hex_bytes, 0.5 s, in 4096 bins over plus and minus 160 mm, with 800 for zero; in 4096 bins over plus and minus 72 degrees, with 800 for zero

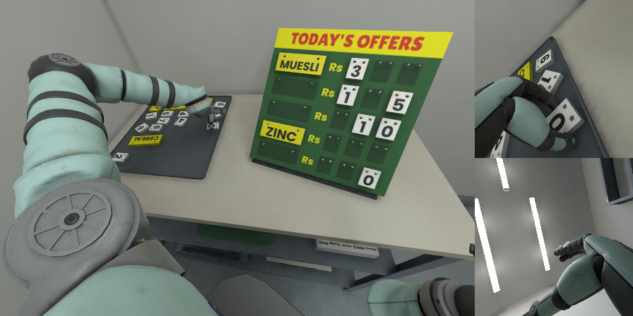R 223 168 13, -25 -89 39, 73 -44 -52, 81, tips 13 -10 103, 18 89 104, 3 90 105. L -147 467 586, 0 100 0, 7 0 -100, 37, tips 13 -14 105, 18 -64 105, 3 -64 105. Base. Head 39 42. Camera 483, -8 75 65, 99 10 0

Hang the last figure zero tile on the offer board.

8008008008008008000008008008008008008008008008008208356F47F680E7E4C348147437DC7FA8637EF8008297F6800800800800800
